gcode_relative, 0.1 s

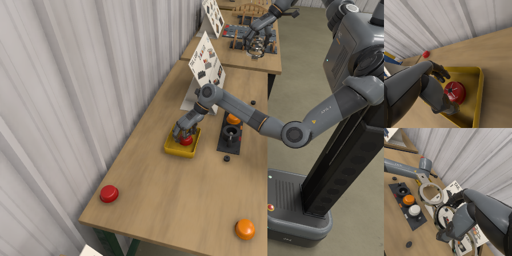R 431 -116 329, 0 0 -100, 91 42 0, 70, tips 17 5 124, 28 91 125, 6 91 124, -14 43 56. L 664 247 46, 0 0 -100, -70 -71 0, 66, tips 17 -5 124, 27 -88 125, 6 -88 124, -13 -40 66. Base. Camera 487 961 767, 15 -72 -68, -97 -23 3

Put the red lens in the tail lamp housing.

T1 G91 G1 X0.0 Y0.0 Z0.0 A0.0 B0.0 C0.0 S55.2
T2 G91 G1 X-1.4 Y16.5 Z7.1 A0.0 B0.0 C0.0 S70.9
T2 M100 (thumb) 0.0 1.9 0.0
T2 M100 (index) 0.0 -1.0 0.0
T2 M100 (middle) 0.0 -1.0 0.0
T2 M100 (ring) 0.2 0.2 1.7
